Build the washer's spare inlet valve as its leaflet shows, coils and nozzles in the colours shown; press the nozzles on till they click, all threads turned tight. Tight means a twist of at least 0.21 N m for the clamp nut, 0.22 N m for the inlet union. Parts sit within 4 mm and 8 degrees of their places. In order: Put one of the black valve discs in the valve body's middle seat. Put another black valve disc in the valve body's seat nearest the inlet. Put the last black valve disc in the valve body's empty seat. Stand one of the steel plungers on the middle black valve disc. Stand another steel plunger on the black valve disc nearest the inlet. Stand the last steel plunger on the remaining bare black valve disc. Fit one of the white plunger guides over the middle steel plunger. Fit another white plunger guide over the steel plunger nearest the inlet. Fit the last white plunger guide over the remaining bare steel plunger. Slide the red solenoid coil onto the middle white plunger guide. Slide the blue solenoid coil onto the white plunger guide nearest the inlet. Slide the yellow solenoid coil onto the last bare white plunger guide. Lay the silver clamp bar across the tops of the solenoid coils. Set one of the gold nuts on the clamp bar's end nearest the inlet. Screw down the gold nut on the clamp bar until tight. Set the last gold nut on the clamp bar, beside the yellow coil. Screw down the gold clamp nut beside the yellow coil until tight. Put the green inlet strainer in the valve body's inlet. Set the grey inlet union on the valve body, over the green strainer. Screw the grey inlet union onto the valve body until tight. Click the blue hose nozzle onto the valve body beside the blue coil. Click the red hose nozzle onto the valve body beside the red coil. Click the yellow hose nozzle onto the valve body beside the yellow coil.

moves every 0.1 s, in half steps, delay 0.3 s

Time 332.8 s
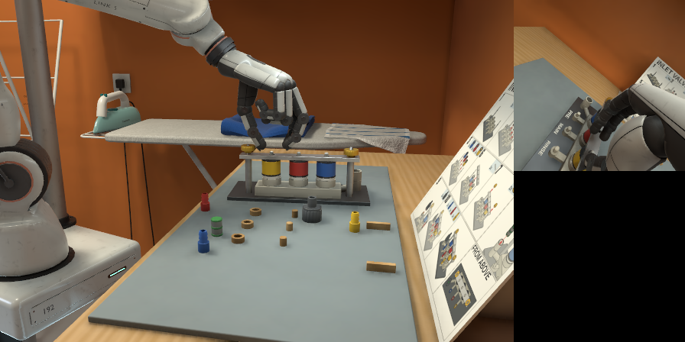C515 R507547486510599499599490487033t521541676i534596678m509595678r486557593l470555585e370468455

R483502490t500488502
R482502492
R480502495t503488502
R480502500t505489502
R481502502t506492501
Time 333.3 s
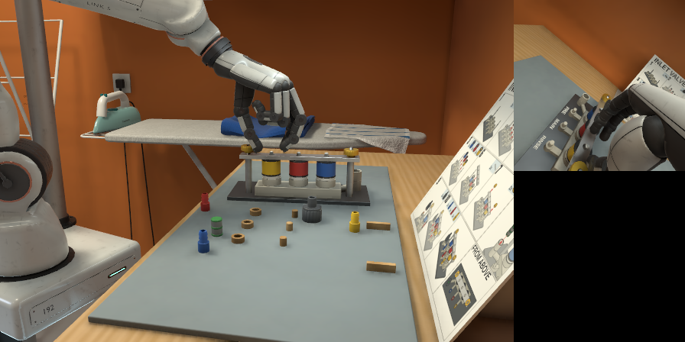C515 R505547482511599499599489488034t517540676i534596678m509595678r486557593l470555585e367468455

R483502503t507496501
R484500506t508499500
R487498509t508502500
R488498512t508504500
R491498516t508506500
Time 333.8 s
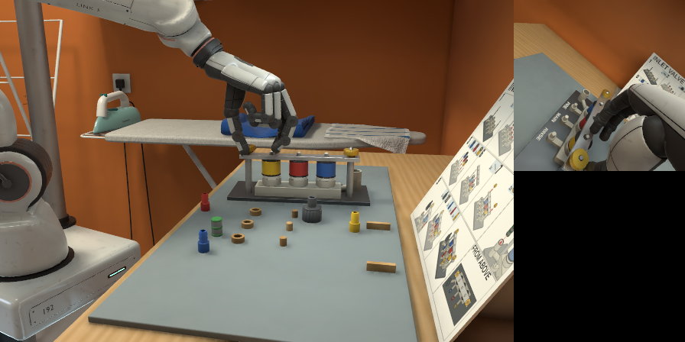C515 R501547482511599498599489488045t517529678i534596678m509595678r486557593l470555585e363469453

R492498516t508508499
R495498515t508510499
R500498515t507512498
R494494513t505513498
R485486509t503515498
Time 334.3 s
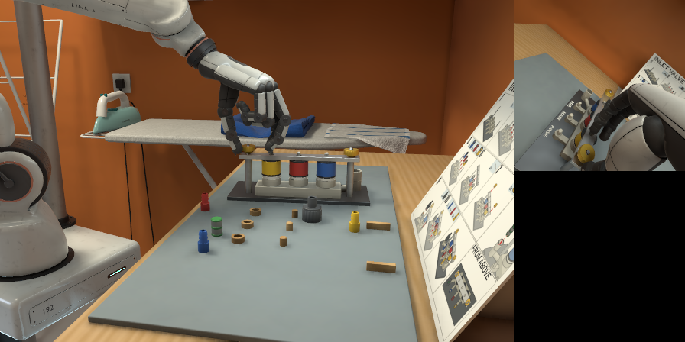C515 R498547484510599498599489488046t521528678i534596678m509595678r486557593l470555585e361470452

R483484503t501514498
Rt499511498
Rt498506498
Rt497503499
R498500499t497501500
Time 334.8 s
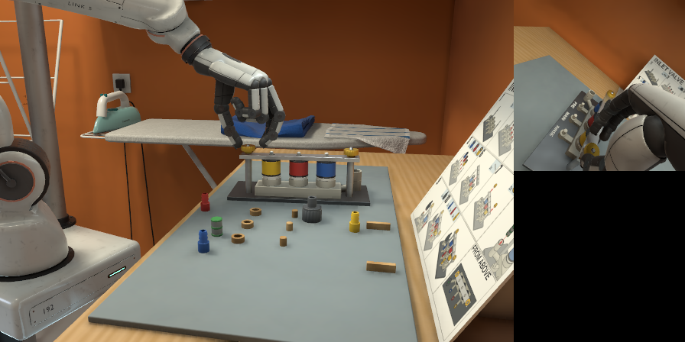C515 R495545487511599498599489488034t527540676i534596678m509595678r486557593l470555585e360471450

R501506498t497499500
R503514499t497497501
R511516501t496496501
R520514505t496496501
R523506508
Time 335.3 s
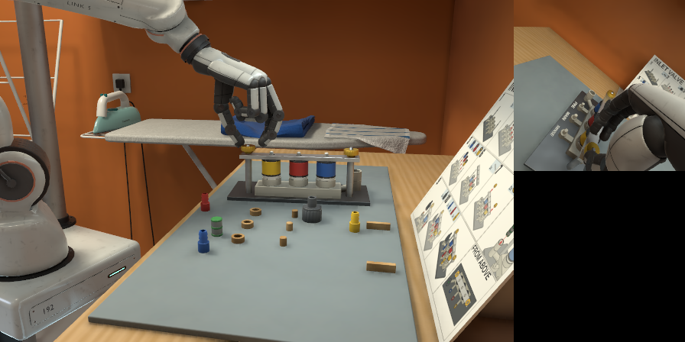C515 R495545487511599499599489488031t524544675i534596678m509595678r486557593l470555585e360471450

R517500510
R516500509t501509499
R515500507t501511498
R516500503t500513498
R517498501t499514498
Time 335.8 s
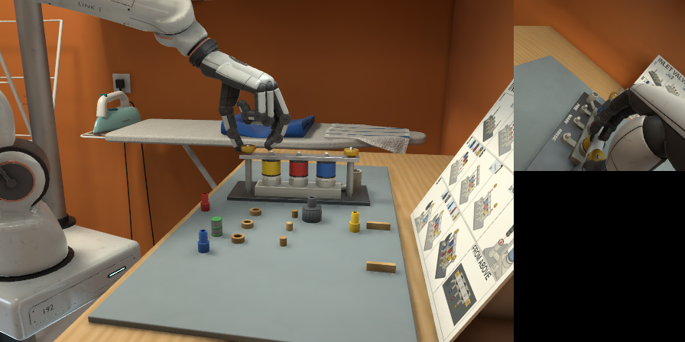C515 R499547490510600499599490487044t520530678i534596678m509595678r486557593l470555585e364469451

R516498499t498513498
R515498496t496510498
R514498493
R512498492t495501499
R511498490t496498500
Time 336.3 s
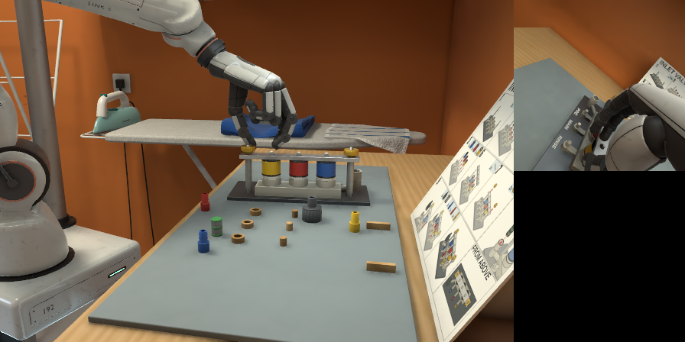C515 R503547491510599499599490487032t524542676i534596678m509595678r486557593l470555585e368468453

R509498489t497495500
R508500488t499494501
R505500485t500494501
R503500484t500494501
R501500483t499493502
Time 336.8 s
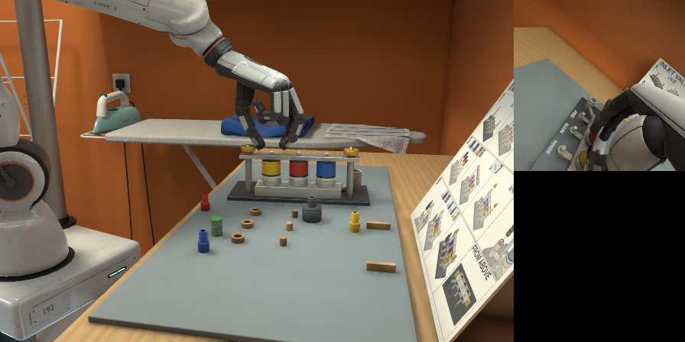C515 R506547489510599499599490488030t519544675i534596678m509595678r486557593l470555585e370468454

R497500483t498492502
R492500483t499492502
R490502484t498491501
R490502484
R486502487t498489502
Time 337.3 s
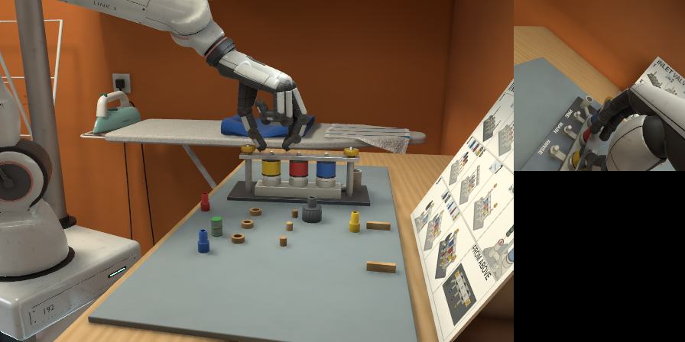C515 R507547486510599499599490488032t521542676i534596678m509595678r486557593l470555585e370468455

R484502488t498488502
R482504492t499488502
R480504495t501487502
R480504500
R481502502t505488502
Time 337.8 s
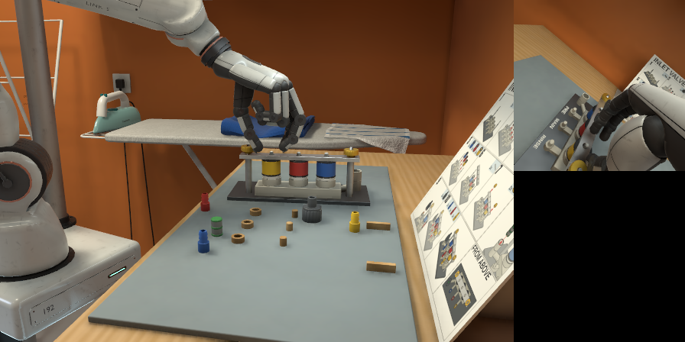C515 R505547482511599499599489488033t519541676i534596678m509595678r486557593l470555585e367468455

R482502505t506492501
R483500508t508496501
R487498509t508500500
R489498510t508503500
R490498513t508506500
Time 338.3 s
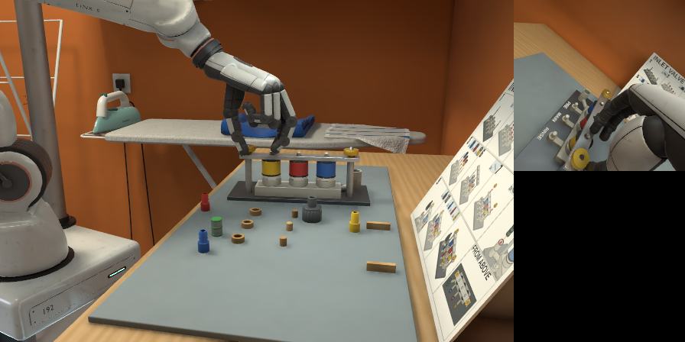C515 R501547482511599498599489488045t517529677i534596678m509595678r486557593l470555585e363469453

R492498516t508508499
R495498515t507510499
R500498515t506512499
R501498516t505513498
R506498516t503514498
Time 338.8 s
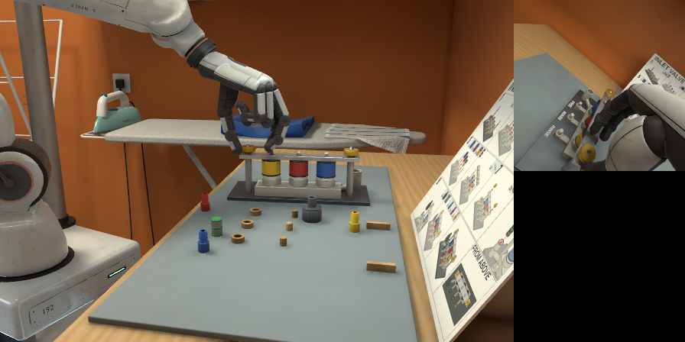C515 R498547485510599498599489488046t522528678i534596678m509595678r486557593l470555585e361470452

R509498515t502515498
R510498511t500515497
R511498509t498514497
R513498506t496512497
R514498504t494509498
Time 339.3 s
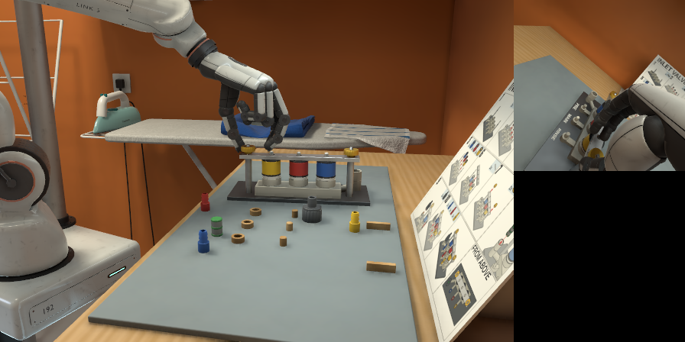C515 R498548489510599498599490488040t527534677i534596678m509595678r486557593l470555585e364469451

R514498502t493506499
R515498500t493503499
R515498496t493500500
R511498494t494496501
R510498492t495494501
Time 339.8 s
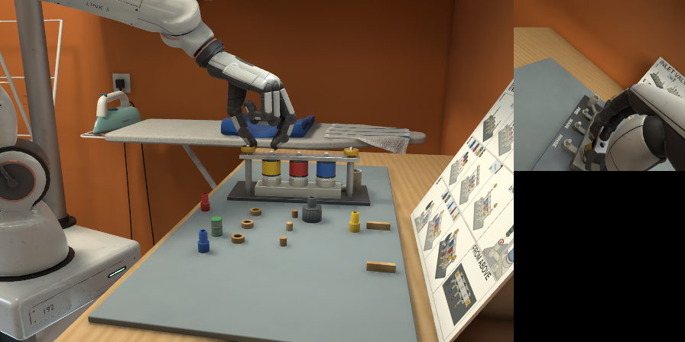C515 R502548491510599498599490487028t524547675i534596678m509595678r486557593l470555585e367468452

R511498490t496493501
R510498487t496493501
R507500485t496493501
R505500485t496493501
R501500483t496493501
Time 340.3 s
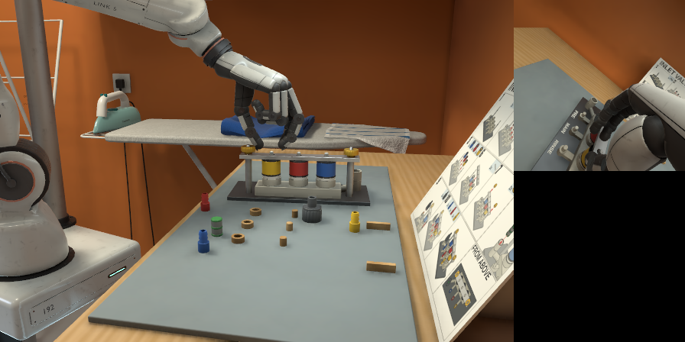C515 R506547490510599499599490487031t521543676i534596678m509595678r486557593l470555585e370468454

R499500482t496493501
R497502483t496492501
R493502481
R490502482t497491501
R489502486t498490501
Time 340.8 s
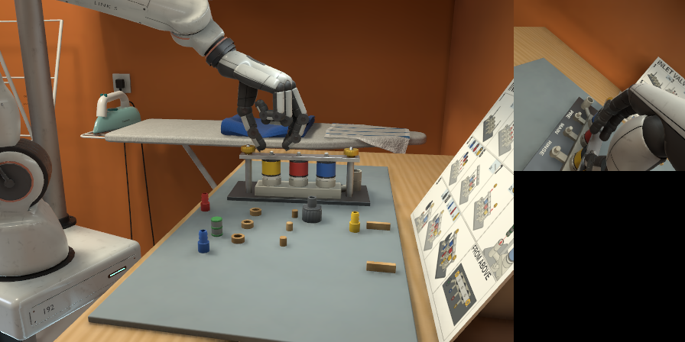C515 R507547486510599499599490487033t521541676i534596678m509595678r486557593l470555585e370468455

R486502487
R484502488t500489502
R482502492t501489502
R482502496t503489502
R482502501
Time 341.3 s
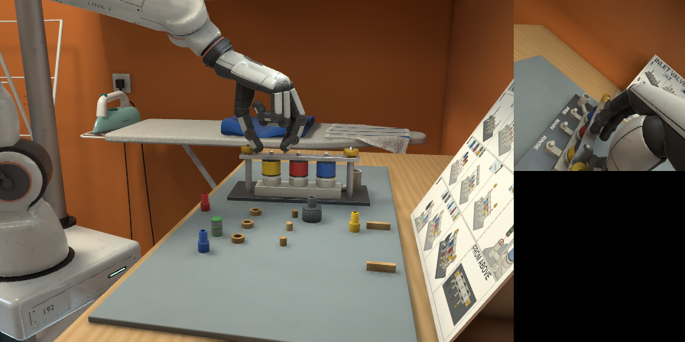C515 R506547482511599499599489488034t518540676i534596678m509595678r486557593l470555585e368468455

R481502502t506493501
R482502505t507495501
R483500508t508498501
R487498509t509500500
R488498512t509503500
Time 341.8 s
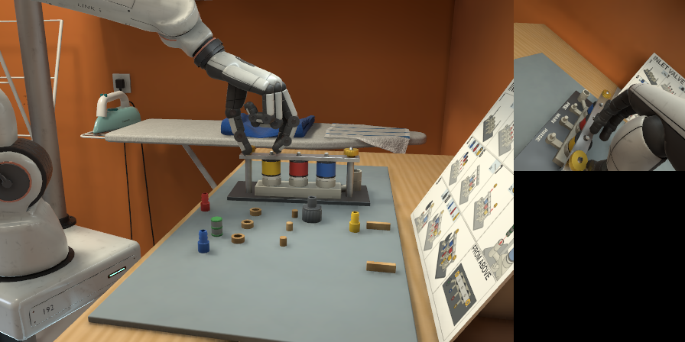C515 R502547482510599498599489488042t516532677i534596678m509595678r486557593l470555585e364469454

R490498513t509505500
R493498515t509507500
R497498516t508509499
R499498517t507511499
R493494515t506513498
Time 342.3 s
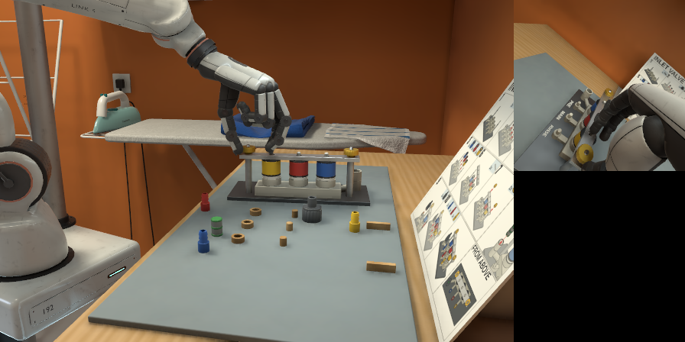C515 R498547484510599498599489488045t520529678i534596678m509595678r486557593l470555585e361470452

R483486508t504515498
R483484503t501514497
R491492500t498510498
Rt496502499
Rt495495501
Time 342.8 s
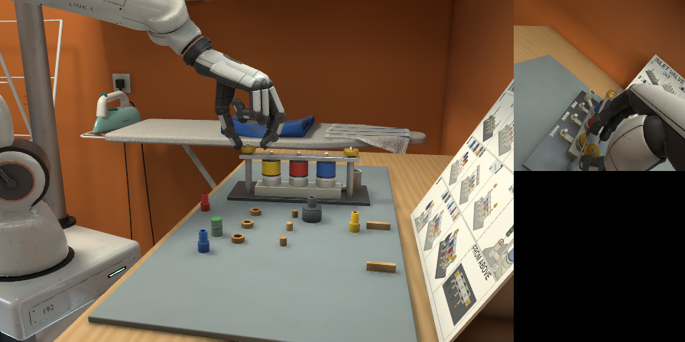C515 R496546487511599498599489488035t528539677i534596678m509595678r486557593l470555585e360470450

Rt495493501
R501504498t496493501
R503512499t498497501
R511514501
R520506505t500501500
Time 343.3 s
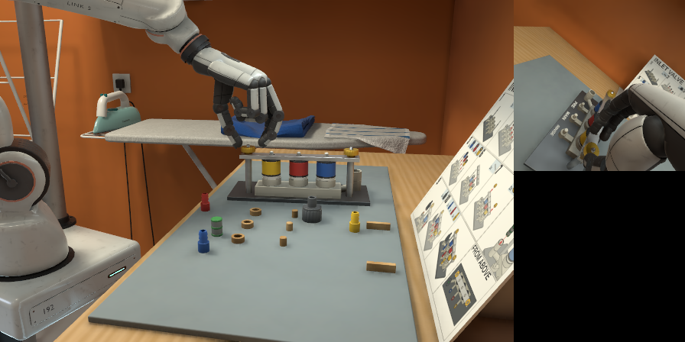C515 R495546487510599498599489488035t522539676i534596678m509595678r486557593l470555585e360471450

R520500509
R515498511t502507499
R513498510t503510499
R515498507t502512498
R515498505t501513498
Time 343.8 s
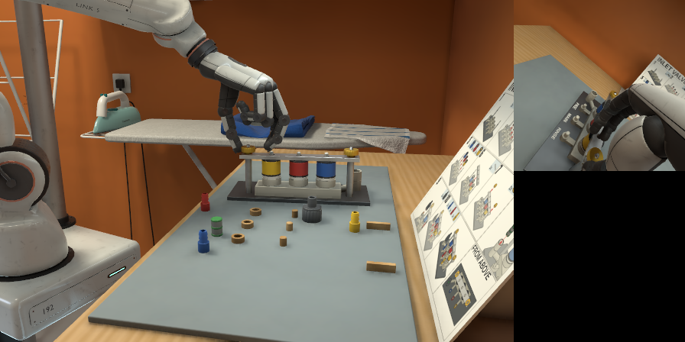C515 R498548489510600498599490488045t520529678i534596678m509595678r486557593l470555585e363469451

R516498503t499513498
R516500499t497513498
R515498496t496509498
R514498493t495504499
R512498492t496500499
